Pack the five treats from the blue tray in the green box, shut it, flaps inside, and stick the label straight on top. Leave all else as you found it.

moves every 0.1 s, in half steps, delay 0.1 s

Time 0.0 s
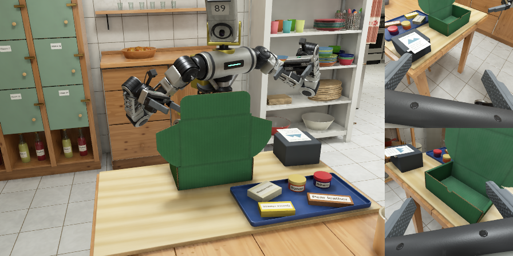C520 R487586518577528443452467419110e437616605 L595572581441539429428515568110e647603665

hold
R500496500 L500496500
R500488500e500488500 L500488500e500488500
R500476500e502474501 L500474500e499474502
R500464500e501462503 L500464500e499462502
R500454500e498456499 L500454500e501456498
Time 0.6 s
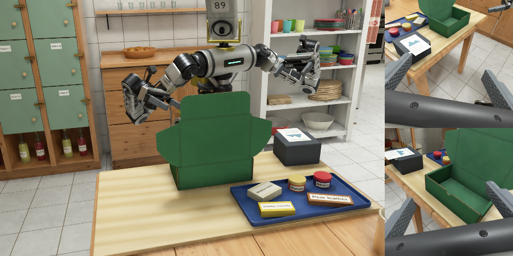C520 R487581518577528443452467419110e437611605 L595567581441539429428515568110e647598665

R500444500e495452493 L500446500e504450493
R500450500e498456495 L500450500e503454495
R500458500e500458500 L500458500e500458500
R500460500e501460503 L500460500e499460502
R500460500e500458500 L500460500e500458500
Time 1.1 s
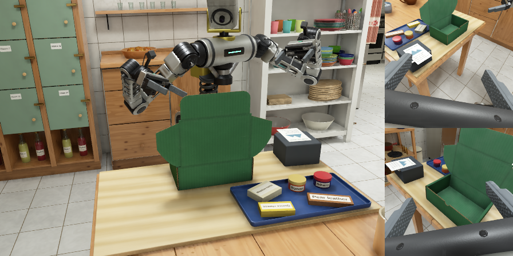C520 R487567518577528443452467419110e436599604 L595554581441539429428515568110e647586664

R500460500e500460500 L500460500e500460500
R500458500e500460500 L500458500e500460500
R500458500e500458500 L500458500e500458500
R500460500e501460503 L500460500e499460502
R500462500e501460503 L500460500e499460502
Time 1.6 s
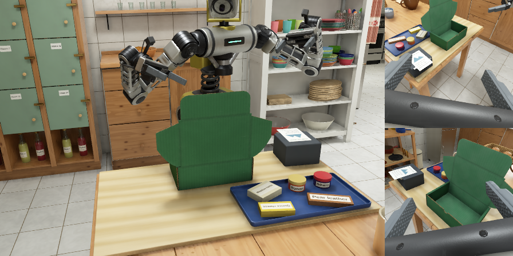C520 R487556518577528443452467419110e436588604 L595543580441539429428515568110e647574664

R500460500e500460500 L500458500e500458500
R500460500e500460500 L500460500e500460500
R500460500e500460500 L500462500e499462502
R500468500e503462504 L500468500e497466505
R500480500e505472507 L500480500e496474507
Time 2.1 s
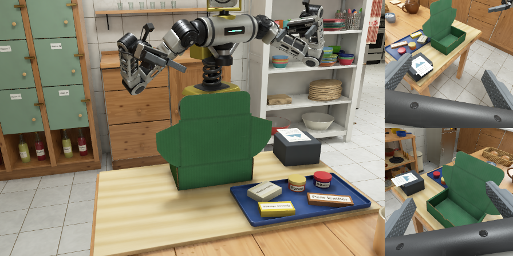C520 R487546518577528443452467419110e437577604 L595532581441539429428515568110e647564664

R500492500 L500492500
hold
hold
hold
hold
hold
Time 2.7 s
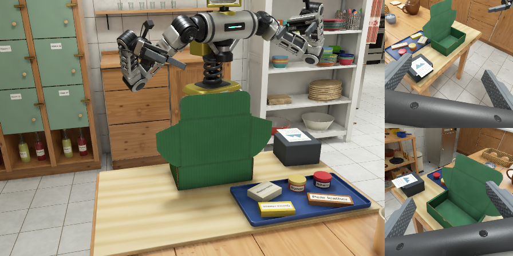C520 R487545518577528443452467419110e437576605 L595531581441539429428515568110e647562665

B503500494
B508500485
B514500474
B520499463
R498500499 L499500497 B526499453
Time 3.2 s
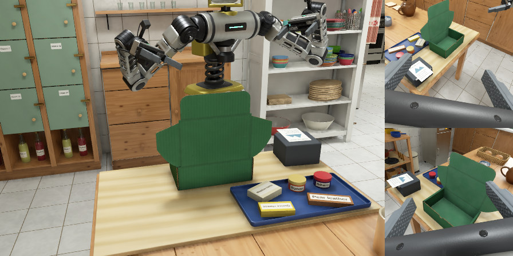C520 R480545517573528437446467423110e437575607 L593531572436539434434516573110e651562652

B530499445
B534498438
R500500500 B537497431
L498500499 B539497426
B541497423
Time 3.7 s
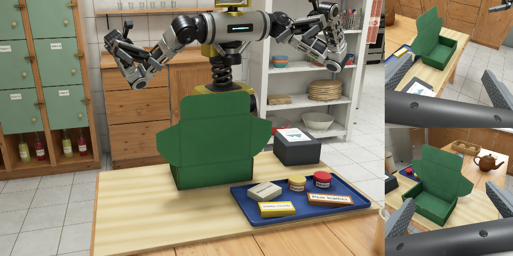C520 R459545517555528422429467438110e439575614 L581531542422539451453515587110e657562606

R499500502 B542497422
B542497422
B541497423
B540497426
B537498430
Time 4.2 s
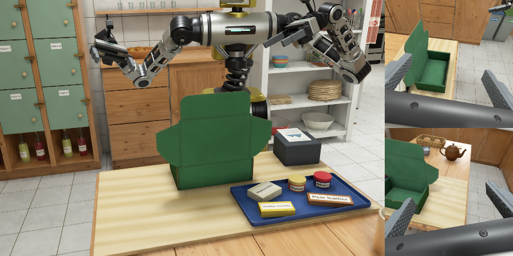C520 R434545523530528409414467461110e443576622 L558531512411539476481515597110e649562551

B534498436
B530498443
B526499452
R501500498 B521500462
B515500472
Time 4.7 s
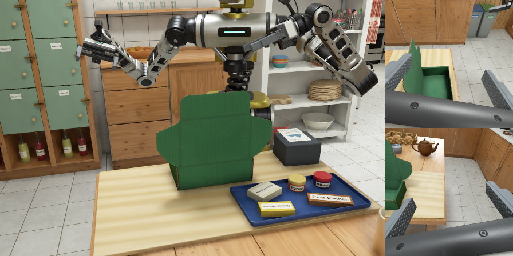C520 R418545531512528405408467479110e447576626 L537531495408539494500515599110e635562515

B509500482
L502498501
R501498498
R503498499
hold
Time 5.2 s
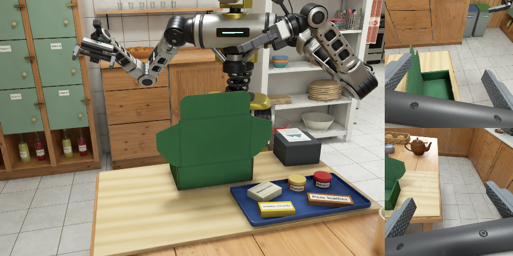C520 R416545533509528404407467482110e448575627 L535531493408539497503515599110e632562511

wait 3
R501500498
R500502496499500502500
R500502491496498503500
R500502487496496503500
R501504480496496503500
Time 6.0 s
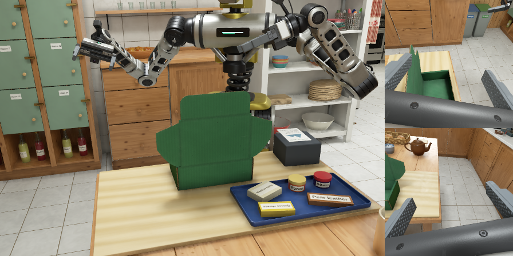C520 R416545531509527404408466482110e447576626 L534531493408539497503515599110e632562510

R502506474495496506500
R504506470494494508500e496514478
R504506466492494507500
R506508461491492509500
R509510455490492511500
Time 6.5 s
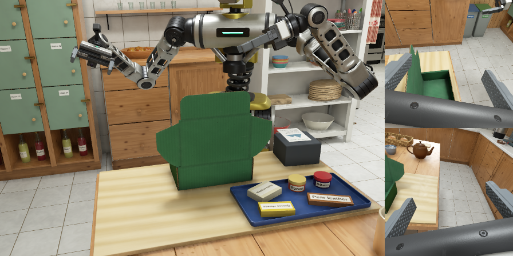C520 R417547523513522403411459479110e446579621 L534531493408539497503515599110e632562510

R512508450489492513500e493514465
R514508445490490515500e493516461
R519510440489490517500
R523510436488490519500
R528508431487488521500
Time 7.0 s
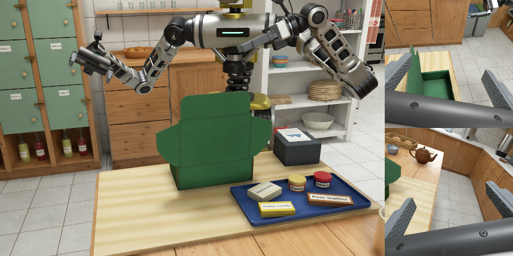C520 R421549508519515403420445476110e443582610 L534531493408539497503515599110e632562510

R532506427486488524500
R536506424485490526500
R537504422485492530500
R534502419481494538500
R528500413478500545500e490500444
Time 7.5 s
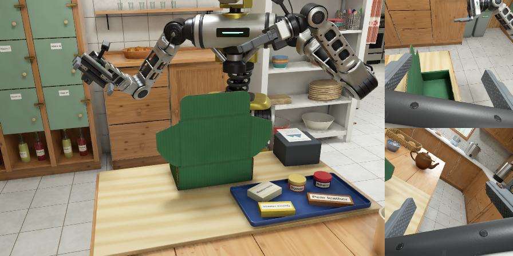C520 R430551487526508404440423478110e440583596 L534531493408539497503515599110e632562510

R514496409475510555500e487494446
R496488409469522567500e486490448
R480478419464530576500e487488453
R470468434462534580500e488486461
R469458451462538581500e488486465
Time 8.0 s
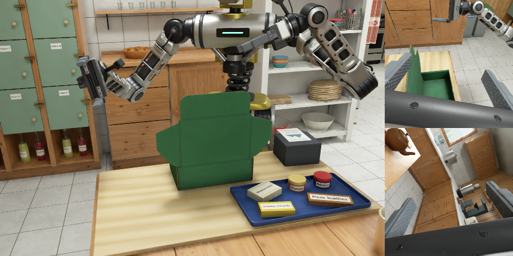C520 R430547464510492401494400508110e436581582 L534531493408539497503515599110e632562510

R473452464460540585500e490486470
R485448477457538586500
R501444489457538586500
R518444500456536588500e496490473
R538446508454534589500e490484475
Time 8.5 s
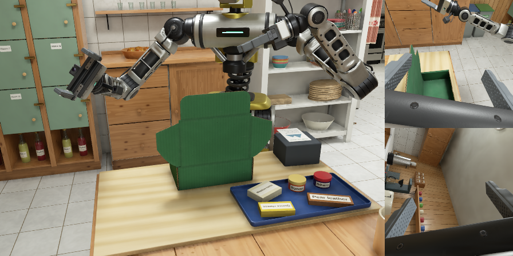C520 R426534457496455411572437528110e433577575 L534531493408539497503515599110e632562510

R556452517451532589500e487480476
R576462527449528589500e489480477
R594474536444524590500e488478474
R614492541439518595500e487472471
R633514546435512599500e486466466
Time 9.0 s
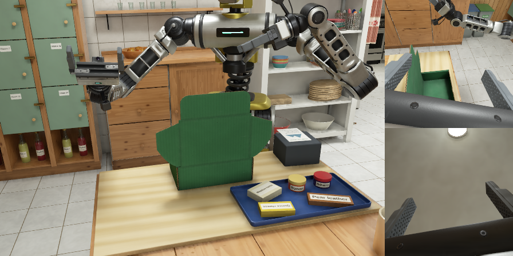C520 R446524463529427439595527512110e430571568 L534531493408539497503515599110e632562510

R643536549432506605500e483458462
R637556544435498604500e479448461
R617570534444494599500e479442461
R588578521450494591500e481440466
R559580512455494585500e484440470
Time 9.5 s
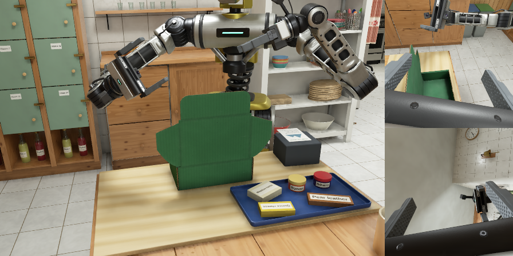C520 R481537473588460475534590473110e425557558 L534531493408539497503515599110e632562510

R533578505460494581500e485440477
R512578504462492575500e487442482
R490576502462492571500e487444487
R471572499464490567500e487442489
R456566498468488564500e490448493
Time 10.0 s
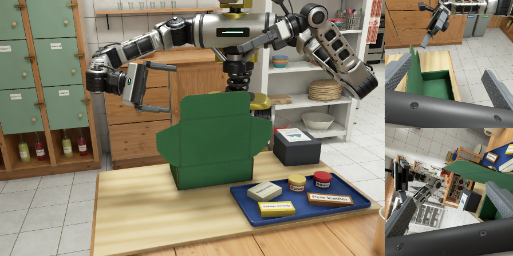C520 R486559475597522485474576440110e421542554 L534531493408539497503515599110e632562510

R444558496471488562500e491456500
R436550497474488556500e492456498
R430542496478488554500e493456501
R428534497479488550500e493460505
R428526500482488545500e494466504
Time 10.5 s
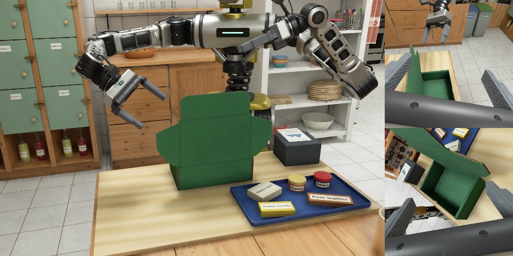C520 R469573474574566485451537421110e419530554 L534531493408539497503515599110e632562510

R428520500487488540500e496468504
R433516500490490538500e497474505
R439510501490492533500e497478505
R445508502493492528500e498478504
R453504501495492524500
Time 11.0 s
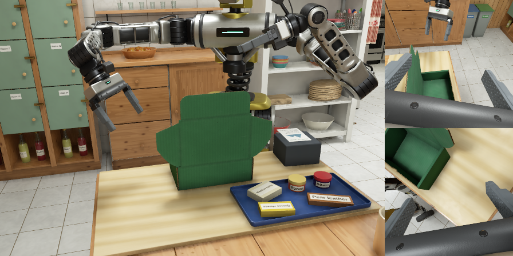C520 R451577474549586482451510414110e418523556 L534531493408539497503515599110e632562510

R462502501495494520500
R470502503497496514500
R477500502497498510500
R487500500499498506500
hold
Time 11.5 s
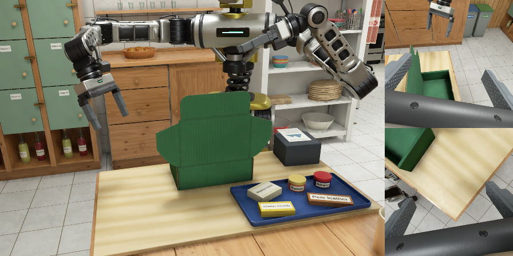C520 R442578475536591481454500411110e418522557 L534531493408539497503515599110e632562510

hold
hold
hold
L500502500499500497500
L501508503499500493500e507484495
L502514505497502487500e517470493
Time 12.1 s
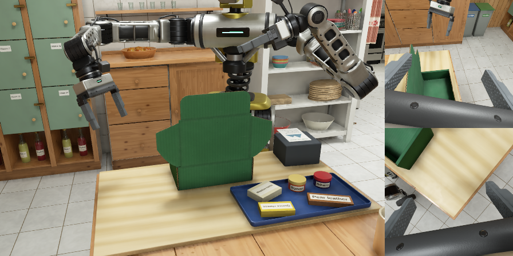C520 R442578475536591482454500411110e418522557 L534532493409542497504516599110e633561510

L504518504497502483500e520462492
L510524503497500479500e520454492
L516530499498496472500e526446493
L525534495497494470500e535434497
L537536489496492467500e540430504
